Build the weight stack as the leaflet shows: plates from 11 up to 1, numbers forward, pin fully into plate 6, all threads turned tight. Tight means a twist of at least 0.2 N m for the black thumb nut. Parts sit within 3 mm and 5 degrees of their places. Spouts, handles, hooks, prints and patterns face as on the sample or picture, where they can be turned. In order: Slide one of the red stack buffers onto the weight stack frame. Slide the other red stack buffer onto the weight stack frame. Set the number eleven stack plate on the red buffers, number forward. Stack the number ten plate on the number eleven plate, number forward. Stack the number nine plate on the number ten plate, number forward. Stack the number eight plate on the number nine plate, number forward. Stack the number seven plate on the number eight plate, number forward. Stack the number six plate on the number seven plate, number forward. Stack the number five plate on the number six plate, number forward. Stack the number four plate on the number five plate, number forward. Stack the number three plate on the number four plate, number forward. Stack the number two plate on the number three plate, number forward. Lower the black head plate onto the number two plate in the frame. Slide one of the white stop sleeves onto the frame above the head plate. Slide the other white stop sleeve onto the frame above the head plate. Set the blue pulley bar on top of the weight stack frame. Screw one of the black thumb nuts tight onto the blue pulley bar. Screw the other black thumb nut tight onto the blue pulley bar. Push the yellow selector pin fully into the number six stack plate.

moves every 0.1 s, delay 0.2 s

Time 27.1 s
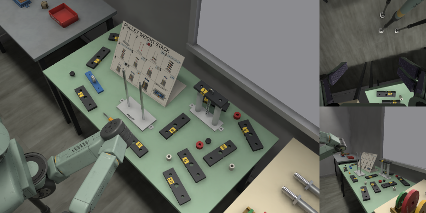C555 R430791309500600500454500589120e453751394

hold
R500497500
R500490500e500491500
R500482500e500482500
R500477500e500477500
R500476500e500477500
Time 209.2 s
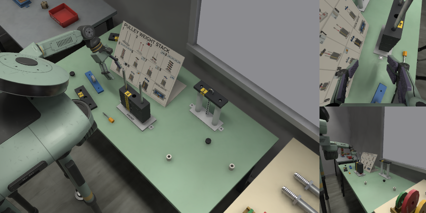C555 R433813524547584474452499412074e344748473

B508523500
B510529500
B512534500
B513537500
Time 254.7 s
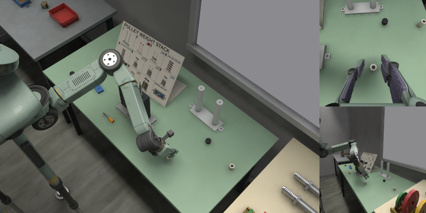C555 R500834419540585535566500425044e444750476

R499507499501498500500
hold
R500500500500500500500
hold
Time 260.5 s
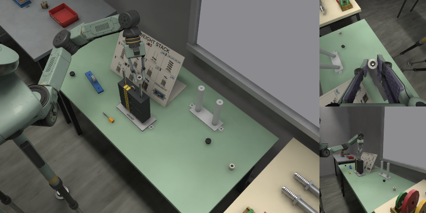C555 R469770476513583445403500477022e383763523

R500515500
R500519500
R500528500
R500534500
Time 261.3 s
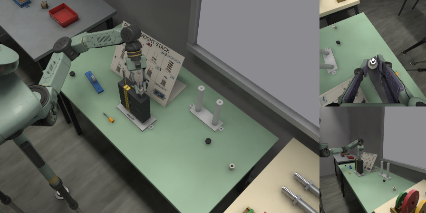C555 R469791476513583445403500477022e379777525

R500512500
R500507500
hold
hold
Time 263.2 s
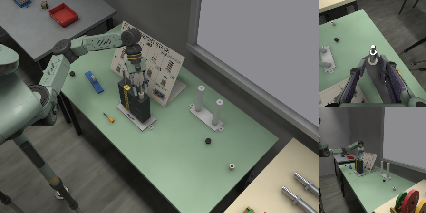C555 R468792481514583446403501476037e378777525

R524488518505494502500
R540495513508491502500
R553501503508488503500
R557505488505483502500
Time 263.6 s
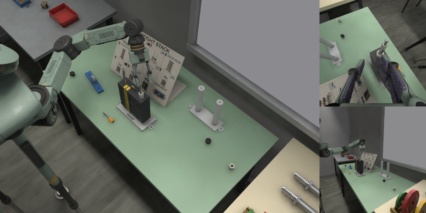C555 R480787488516587453405500468043e385770524

R556506470501479499500
R548505456497477496500
R541504445494476494500
R534509443493476493500
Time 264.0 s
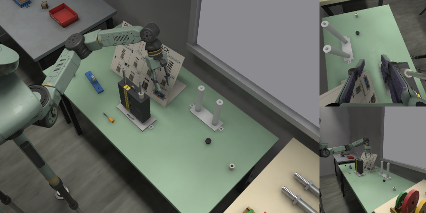C555 R499789478526587459416500446043e399765519

R529516446494477494500
R524524452496480496500
R517529464499484499500
R510527477500489500500
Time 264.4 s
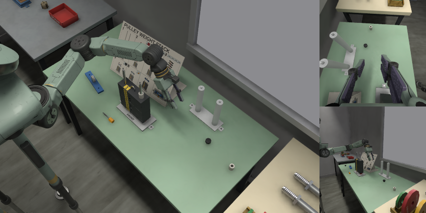C555 R512795456545582465438500422043e406764517

R505521485500493501500
R502513492500496500500
R501506497500498500500
hold
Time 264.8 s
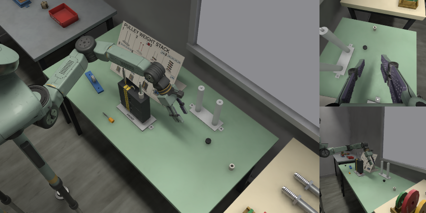C555 R515804449548583471447500415043e410764514

hold
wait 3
R500501499
R500502499
hold
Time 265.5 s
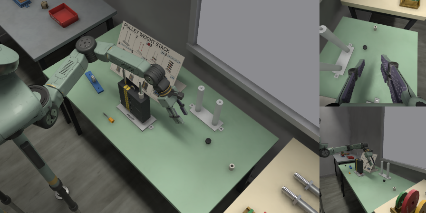C555 R515804449548583471448500415043e410764514

hold
hold
B501497500
B501489500
B501479501
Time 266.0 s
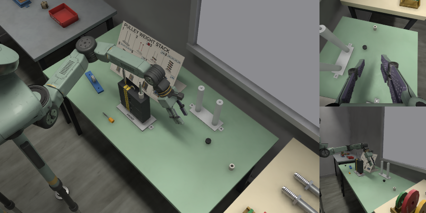C555 R516805449548583471448500415043e410764514

R501501499 B501472501
B501471501
B500477500
B500487500
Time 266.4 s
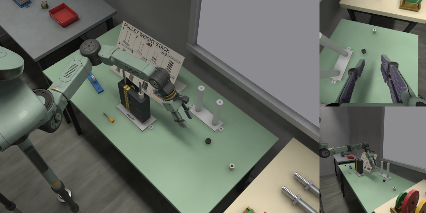C555 R523805442548583471448500415043e417764507

hold
hold
hold
hold
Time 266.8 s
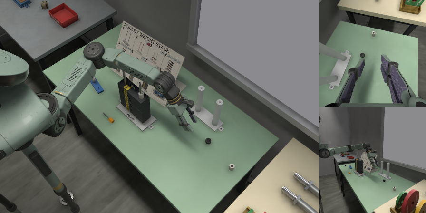C555 R525805440548583471448500415043e419764505

hold
hold
R502490498500499500500
R506483494501496501500
R515486486502491503500
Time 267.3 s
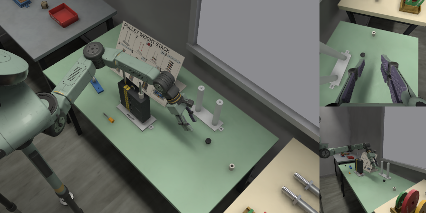C555 R525805440548583471448500415043e420764505

R525496479503485506500
R536508470503479510500
R543516465504475512500
R546524464504474514500
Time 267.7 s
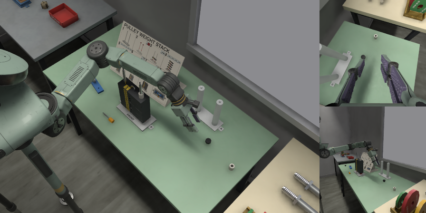C555 R533800433546586481462500408043e433755494

R546528466503475513500
R545534469501477506500
R544539472501480496500
R541542477502484487500
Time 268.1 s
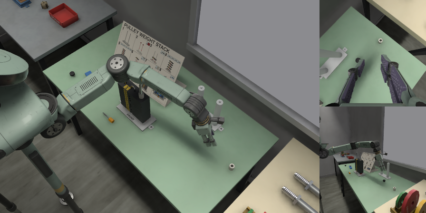C555 R552810419533595499497499400043e457756464

R537543479502487483500
R529541484502491484500
R520536489502494487500
R511526495502497492500
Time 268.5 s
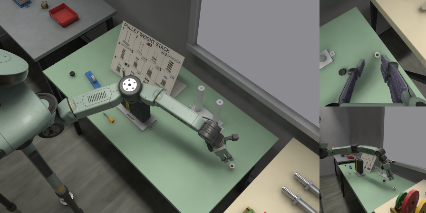C555 R568827409547588509519500402043e464765451

R504519498501499496500
R501510501
R500504501
hold
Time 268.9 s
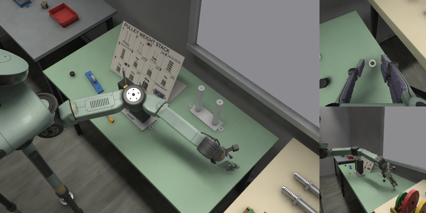C555 R572837407554583513523500403043e465770448

hold
R502514501
R503524501
R503526501
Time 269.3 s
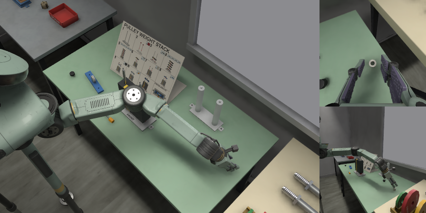C555 R572839407555583513523500403043e465771448

R504519501
R502512500
R501506500
R500502500
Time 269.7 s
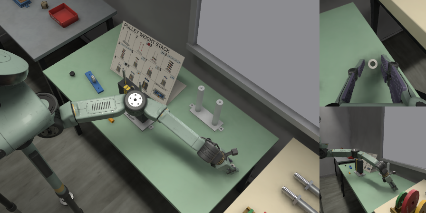C555 R574848407554583513523500403043e466776446

hold
R500500500500500500460
R500500500500500500460
R500500500500500500460
R500500501500500500460
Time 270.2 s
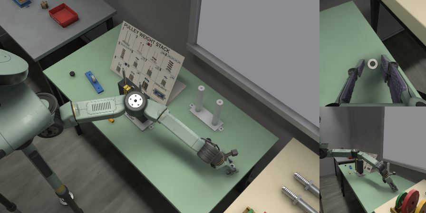C555 R574848407554583513523500403040e466776446

hold
hold
hold
hold
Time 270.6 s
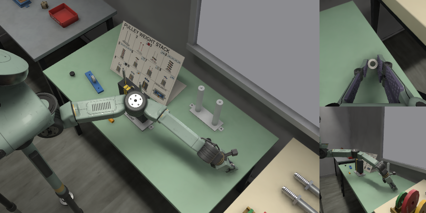C555 R574848408554583513523500403023e466776446

hold
hold
hold
hold
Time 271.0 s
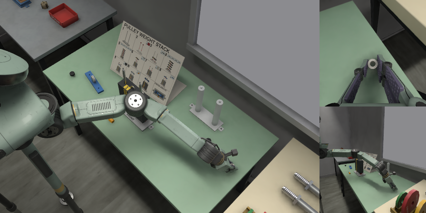C555 R574848407554583513523500403022e466776446

hold
hold
R499498500
hold
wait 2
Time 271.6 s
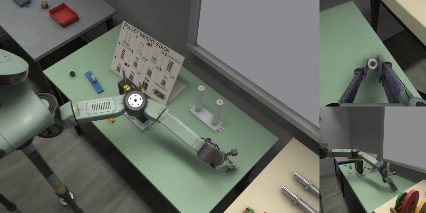C555 R573848408555583513523500403022e466776447

R500488500
R500476500
R496464505500500502500
R492460511499501504500
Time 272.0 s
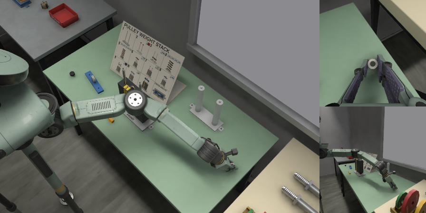C555 R573843408555583513523500403022e465773447

R485454522498502507500
R479452530498503509500
R474452536498504511500
R471454538498505511500
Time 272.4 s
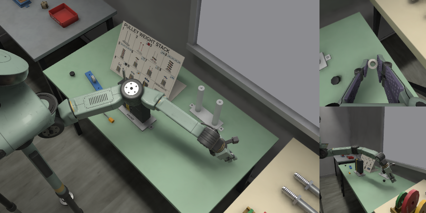C555 R568824416548587510521500402022e462763457

R468456539499505508500
R466459539500505504500
R464463539500506499500
R461464541500507495500
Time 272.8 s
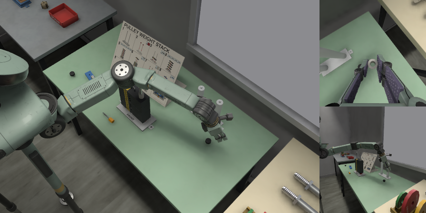C555 R555806431540592506514500401022e452752472

R458467540500507491500
R457470539501508488500
R456473538500508484500
R454474538500509481500
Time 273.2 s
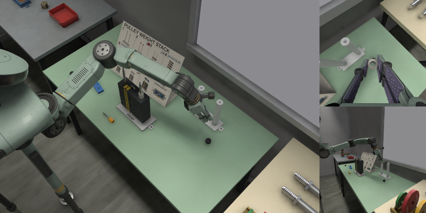C555 R538792447551586502503500400022e429744493

R452475537499509481500
R451476536498509482500
R451478534498508484500
R450478533498507487500
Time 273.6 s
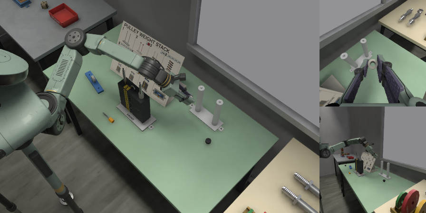C555 R518781463572569493491500400022e395749510

R448478532498507491500
R445479532499507495500
R444481530500506500500
R444481528501505505500
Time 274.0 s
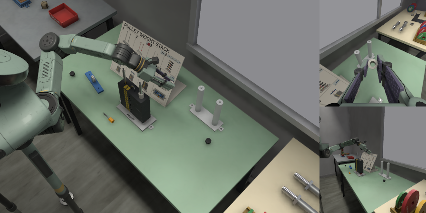C555 R496772476580558485481500402022e365761514

R443482526502504509500
R441484525502504513500
R441486524503503515500
R444489522504503516500
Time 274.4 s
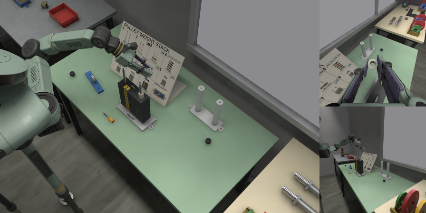C555 R472765487572567482475500403022e347763510

R451495519504502514500
R459500517503502512500
R474506511502501508500
R486509506501501505500
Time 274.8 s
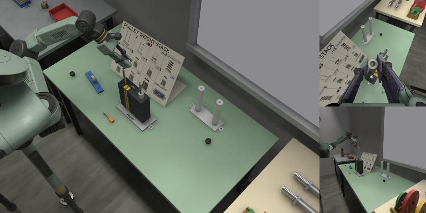C555 R451763495558580484472500404022e338759505

R495507502
R499503502500500501500
R500500501
R500500500
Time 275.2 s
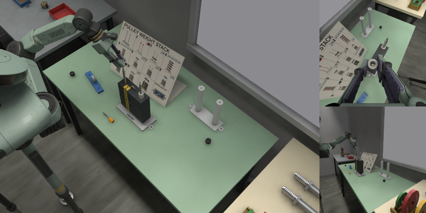C555 R448765497554583484471500404022e336759504

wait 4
R500501500
R500502501
hold
hold
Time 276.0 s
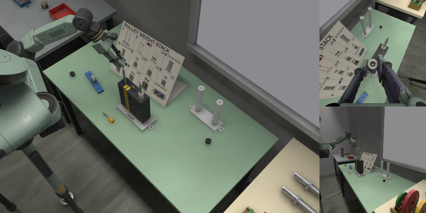C555 R448765497554583484471500404022e336759504

hold
R501508499
R502514499
R502516499
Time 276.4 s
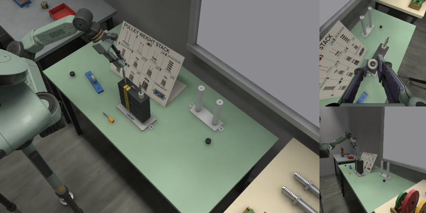C555 R448767497554583484471500404022e336760504

R500515499
R500515500
R500516500
R500523500
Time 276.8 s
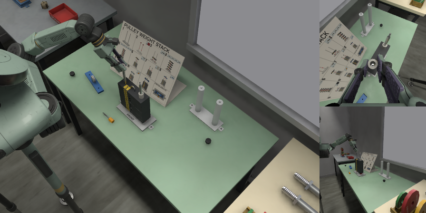C555 R448773497554583484471500404022e335764505

R500531500
R500537500
R500537500
R499530500
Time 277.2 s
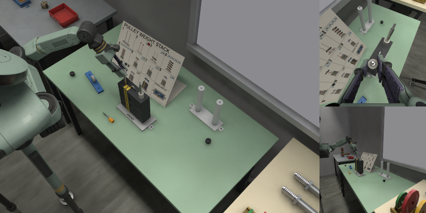C555 R448787497554583484471500404022e333771504

R500521500
R500514500
R500509500
hold
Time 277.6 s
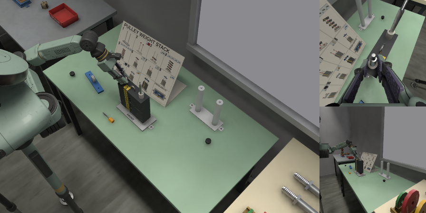C555 R448795497554583484471500404022e331777503

hold
R500499500500500500514
hold
hold
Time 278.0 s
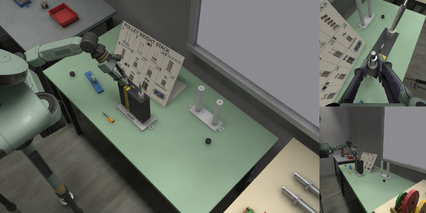C555 R448796497554583484471500404023e331777503

hold
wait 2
R499499501
R492492502
R485485505500500500519
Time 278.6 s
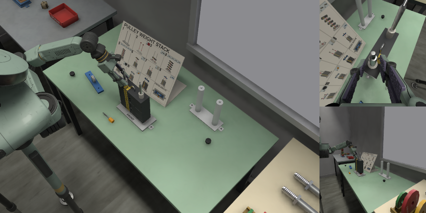C555 R448796497554583484471500404036e331777503

R478482508500501501500
R473484511500502502500
R469498517501506503500
R467515524502511505500
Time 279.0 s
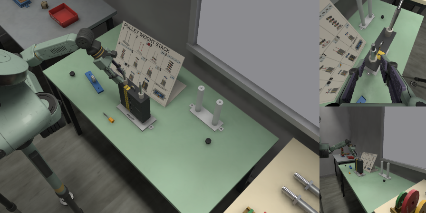C555 R441790499553583484471500404047e326776500

R465531530503516508500
R465539533505519510500
R465543536507522511500
R466543536508522512500
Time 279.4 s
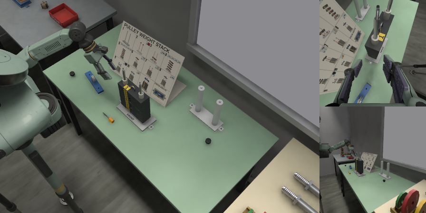C555 R427797510543588478454500411055e322782497

R465544537509522511500e499492499
R464543537509520510500e495488497
R463541537508517508500e494495496
R466539533506514505500
